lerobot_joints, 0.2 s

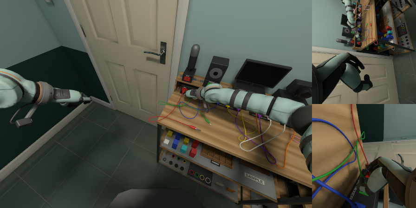R joints 70 56 -79 82 59 -28 -4, 648 -213 857, 53 -26 -81, 43 90 0, 2, tips 15 28 91, 15 47 92, 6 38 53. L joints 103 106 -101 131 104 -36 -23, 440 293 1026, 40 17 -90, -37 93 1, 10, tips 14 -23 90, 15 -56 91, 6 -37 62. Torso joints 243. Base. Head 0 41. Camera 142 0 1366, 66 0 -75, 0 -100 0
{"right_j1.pos": 70.1, "right_j2.pos": 55.7, "right_j3.pos": -78.5, "right_j4.pos": 82.5, "right_j5.pos": 58.8, "right_j6.pos": -28.3, "right_j7.pos": -4.4, "right_grip.pos": 2, "right_thumb_x.pos": 14.6, "right_thumb_y.pos": 27.9, "right_thumb_z.pos": 90.6, "right_index_x.pos": 15.4, "right_index_y.pos": 47.0, "right_index_z.pos": 91.9, "right_middle_x.pos": 5.5, "right_middle_y.pos": 37.7, "right_middle_z.pos": 53.0, "left_j1.pos": 103.1, "left_j2.pos": 106.1, "left_j3.pos": -101.2, "left_j4.pos": 130.5, "left_j5.pos": 103.7, "left_j6.pos": -35.8, "left_j7.pos": -23.1, "left_grip.pos": 13, "left_thumb_x.pos": 14.4, "left_thumb_y.pos": -23.4, "left_thumb_z.pos": 90.2, "left_index_x.pos": 14.7, "left_index_y.pos": -56.2, "left_index_z.pos": 91.3, "left_middle_x.pos": 5.7, "left_middle_y.pos": -36.7, "left_middle_z.pos": 62.3, "t1.pos": 243.2, "forward.pos": 0.0, "left.pos": 0.0, "turn_left.pos": 0.0, "pan.pos": 0.0, "tilt.pos": 41.3}

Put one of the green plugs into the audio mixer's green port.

{"right_j1.pos": 72.8, "right_j2.pos": 55.7, "right_j3.pos": -81.8, "right_j4.pos": 80.4, "right_j5.pos": 66.0, "right_j6.pos": -25.6, "right_j7.pos": -10.4, "right_grip.pos": 0, "right_thumb_x.pos": 15.3, "right_thumb_y.pos": 34.6, "right_thumb_z.pos": 87.7, "right_index_x.pos": 16.4, "right_index_y.pos": 40.9, "right_index_z.pos": 88.7, "right_middle_x.pos": 5.5, "right_middle_y.pos": 37.7, "right_middle_z.pos": 52.9, "left_j1.pos": 103.1, "left_j2.pos": 106.1, "left_j3.pos": -101.2, "left_j4.pos": 130.5, "left_j5.pos": 103.6, "left_j6.pos": -35.8, "left_j7.pos": -23.1, "left_grip.pos": 13, "left_thumb_x.pos": 14.4, "left_thumb_y.pos": -23.3, "left_thumb_z.pos": 90.2, "left_index_x.pos": 14.6, "left_index_y.pos": -55.8, "left_index_z.pos": 91.3, "left_middle_x.pos": 5.7, "left_middle_y.pos": -36.7, "left_middle_z.pos": 62.4, "t1.pos": 243.2, "forward.pos": 0.2, "left.pos": -0.1, "turn_left.pos": 0.0, "pan.pos": 0.0, "tilt.pos": 41.3}
